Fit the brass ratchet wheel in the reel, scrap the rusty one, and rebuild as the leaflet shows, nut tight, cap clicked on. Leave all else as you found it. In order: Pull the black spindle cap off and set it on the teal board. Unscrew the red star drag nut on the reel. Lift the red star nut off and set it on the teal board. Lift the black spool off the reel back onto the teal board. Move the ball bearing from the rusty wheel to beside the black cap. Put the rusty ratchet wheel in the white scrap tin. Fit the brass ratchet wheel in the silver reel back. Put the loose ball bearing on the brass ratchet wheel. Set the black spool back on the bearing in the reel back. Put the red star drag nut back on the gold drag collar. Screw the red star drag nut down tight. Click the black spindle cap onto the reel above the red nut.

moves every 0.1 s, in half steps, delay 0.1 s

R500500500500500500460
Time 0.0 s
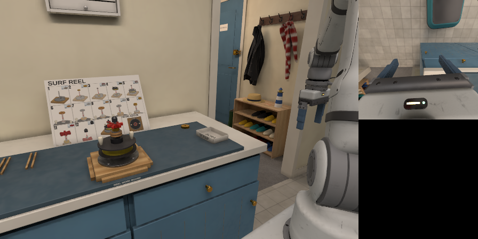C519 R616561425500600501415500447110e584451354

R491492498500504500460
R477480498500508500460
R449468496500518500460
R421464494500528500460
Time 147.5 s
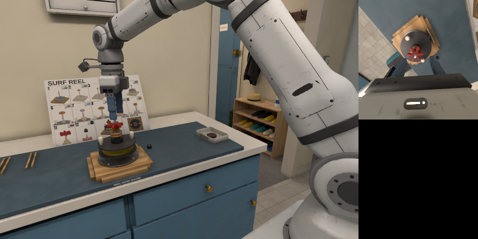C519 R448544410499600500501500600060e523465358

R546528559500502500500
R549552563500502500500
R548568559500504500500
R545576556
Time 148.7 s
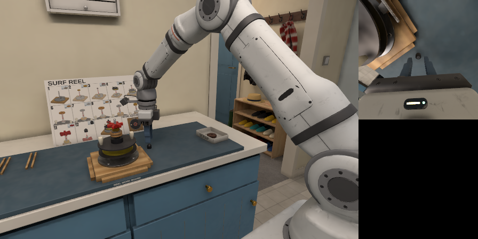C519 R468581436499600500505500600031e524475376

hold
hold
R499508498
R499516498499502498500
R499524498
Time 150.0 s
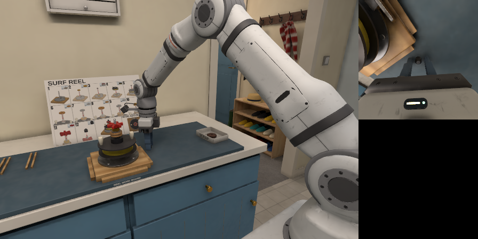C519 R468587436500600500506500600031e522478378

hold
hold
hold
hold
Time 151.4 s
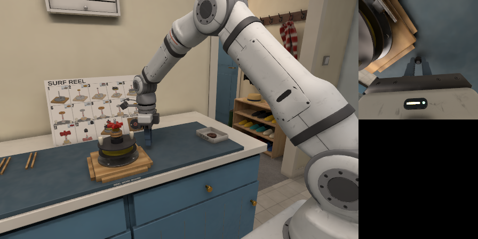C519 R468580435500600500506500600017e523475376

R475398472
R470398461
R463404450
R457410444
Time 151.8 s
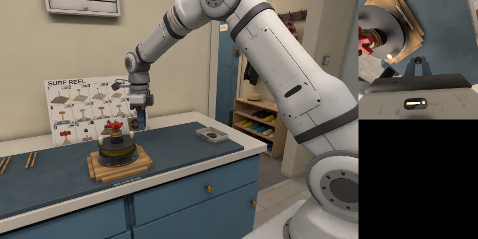C519 R463562429500600500506500600017e525469370

R449420438500498500500
R445430433
R445448431
R451468437
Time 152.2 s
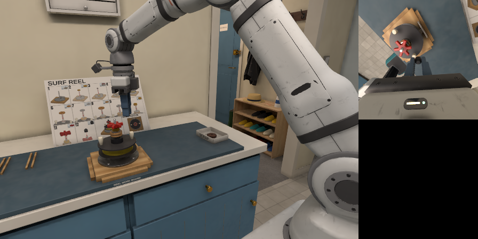C519 R451545414500600500505500600017e524465360

R464496456
R480514475
R493516490
R498508499501500502500
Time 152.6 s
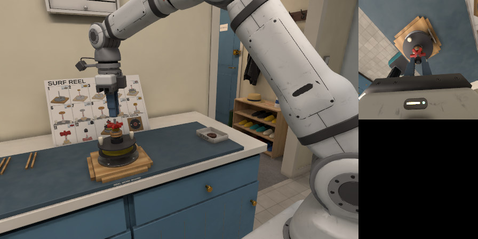C519 R446546407500600500505500600017e522465357

hold
hold
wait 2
R502500499
R502504499
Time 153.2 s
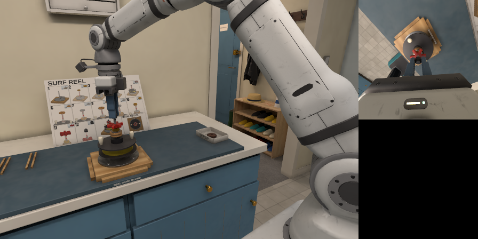C519 R446546407499600500504500600017e522465357

R502508499
R502510499
R502512499
R500512500
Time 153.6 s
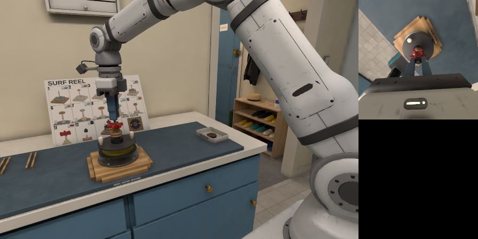C519 R446548407499600500504500600017e522465357

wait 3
R500504500
R500508500
R500514500
R500518500
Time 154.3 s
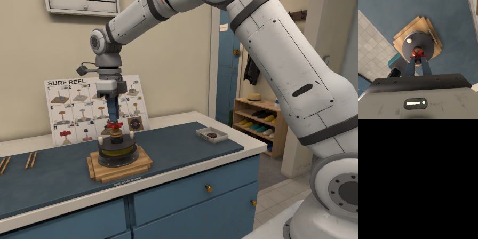C519 R446549407499600501505500600017e522466357

R500524500
R500526500
hold
hold
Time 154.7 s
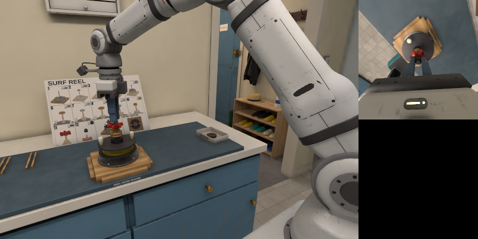C519 R446549407498600501505499600017e522466357

R502526499
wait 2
R502518499
R502508499
R502502499
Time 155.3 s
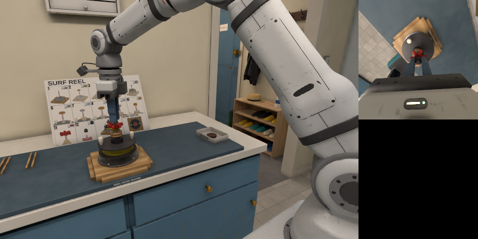C519 R446549407498600501505499600017e522466357

R502496499
hold
hold
R502496499500500500515
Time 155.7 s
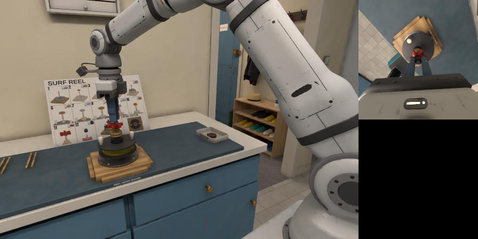C519 R446549407499600500504500600017e522466357

hold
hold
hold
hold
hold
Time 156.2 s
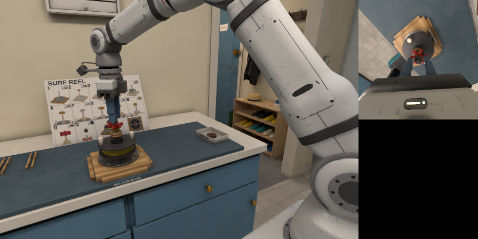C519 R446548407499600500504500600032e522465357

R499494498500500500540
R501480498500500500540
R507464496500500500539
R523446485
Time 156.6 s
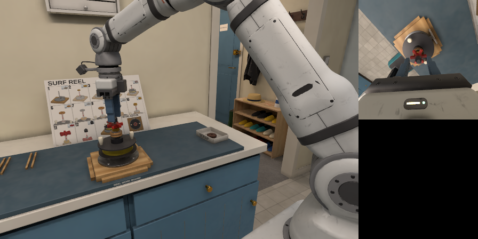C519 R446546407499600500504500600054e523465357

R540436474
R555432461
R562436457
R561450459
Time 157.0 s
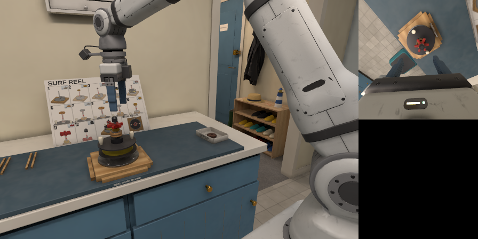C519 R455533401499600500504500600079e534457349

R553468466
R535490477
R519504486
hold
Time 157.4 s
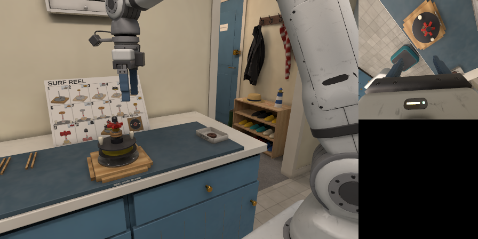C519 R464528395499600500504500600079e541453344

hold
R500500500
hold
hold
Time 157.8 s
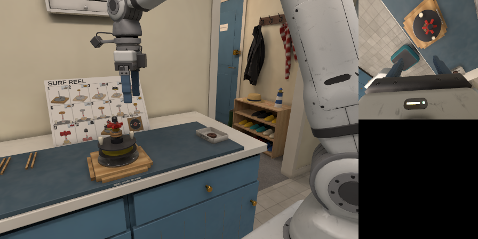C519 R465529395499600500504500600079e541453344

hold
hold
hold
hold
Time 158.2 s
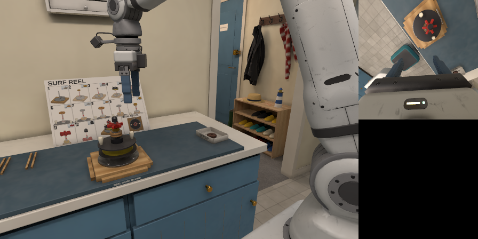C519 R465529395499600500504500600079e541453344

hold
hold
hold
hold
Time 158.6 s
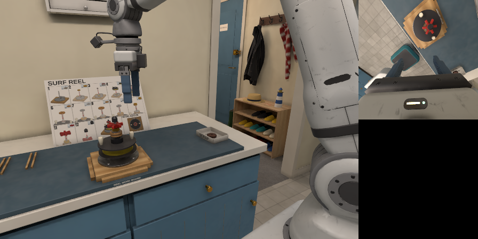C519 R465529395499600500504500600079e541453344

done
